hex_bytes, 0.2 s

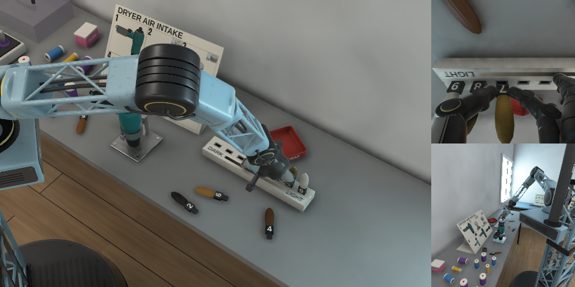R 192 1391 1078, 27 89 37, -78 -3 63, 18, tips 0 -22 175, 30 95 176, 0 19 178, -30 95 176. Base. Camera 1456, 1 76 65, 100 -1 0

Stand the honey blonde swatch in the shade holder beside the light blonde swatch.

800800800800800800F928007938248008008008008A384A800800800800800800
